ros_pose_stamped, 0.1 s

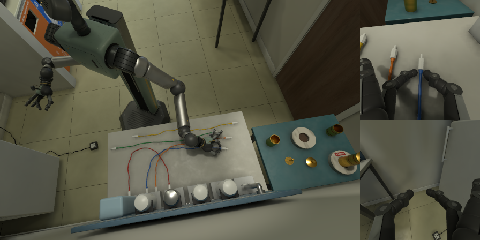R 437 -320 122, 88 32 -35, 34 -94 -1, 26, tips 0 -23 145, 23 102 129, 0 21 147, -23 103 129. L 173 834 16, -31 70 -64, 93 36 -5, 11, tips 0 16 144, 23 -99 132, 0 -13 146, -23 -113 117. Base. Camera 516 786 1138, -34 -21 -92, -43 90 -5
right_pose: {position: {x: 0.4369, y: -0.3202, z: 0.1219}, orientation: {x: -0.809, y: -0.139, z: -0.561, w: 0.103}}
right_gripper: {position: 0.0262}
right_thumb: {thumb_x: 0.0000, thumb_y: -0.0229, thumb_z: 0.1450}
right_index: {index_x: 0.0230, index_y: 0.1024, index_z: 0.1291}
right_middle: {middle_x: 0.0000, middle_y: 0.0211, middle_z: 0.1467}
right_ring: {ring_x: -0.0230, ring_y: 0.1028, ring_z: 0.1288}
left_pose: {position: {x: 0.1729, y: 0.8344, z: 0.0159}, orientation: {x: -0.523, y: -0.739, z: -0.220, w: 0.363}}
left_gripper: {position: 0.0106}
left_thumb: {thumb_x: 0.0000, thumb_y: 0.0156, thumb_z: 0.1435}
left_index: {index_x: 0.0230, index_y: -0.0994, index_z: 0.1321}
left_middle: {middle_x: 0.0000, middle_y: -0.0127, middle_z: 0.1456}
left_ring: {ring_x: -0.0230, ring_y: -0.1131, ring_z: 0.1175}
base: {forward: 0.0000, left: 0.0000, turn_left: 0.000}

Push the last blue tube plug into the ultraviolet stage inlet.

right_pose: {position: {x: 0.4374, y: -0.3184, z: 0.1226}, orientation: {x: -0.809, y: -0.140, z: -0.561, w: 0.103}}
right_gripper: {position: 0.0267}
right_thumb: {thumb_x: 0.0000, thumb_y: -0.0225, thumb_z: 0.1450}
right_index: {index_x: 0.0230, index_y: 0.1024, index_z: 0.1290}
right_middle: {middle_x: 0.0000, middle_y: 0.0206, middle_z: 0.1470}
right_ring: {ring_x: -0.0230, ring_y: 0.1026, ring_z: 0.1293}
left_pose: {position: {x: 0.1724, y: 0.8351, z: 0.0059}, orientation: {x: -0.509, y: -0.747, z: -0.243, w: 0.352}}
left_gripper: {position: 0.0063}
left_thumb: {thumb_x: 0.0000, thumb_y: 0.0145, thumb_z: 0.1450}
left_index: {index_x: 0.0230, index_y: -0.1029, index_z: 0.1293}
left_middle: {middle_x: 0.0000, middle_y: -0.0097, middle_z: 0.1466}
left_ring: {ring_x: -0.0230, ring_y: -0.1026, ring_z: 0.1291}
